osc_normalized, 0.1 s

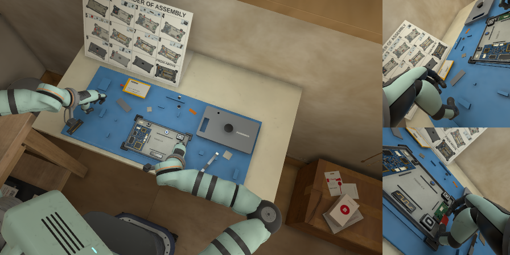R 463 -96 28, 0 0 -100, 100 2 0, 11, tips 14 23 90, 15 56 91, 5 38 53. L 509 235 95, 0 0 -100, -91 42 0, 14, tips 14 -21 91, 14 -58 91, 5 -37 62. Base. Camera 223 -205 996, 35 10 -93, 36 -93 3

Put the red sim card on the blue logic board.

[-0.002, 0.151, 0.001, 0.000, 0.000, 0.000, 1.00, 0.000, 0.000, 0.000, 0.000, 0.000, 0.000, 0.000, 0.000, 0.000, 0.001, 0.002, -0.001, 0.000, 0.000, 0.000, 0.64, 0.000, 0.000, 0.000, 0.000, 0.000, 0.000, 0.000, 0.000, 0.000, 0.000, 0.000, 0.000]
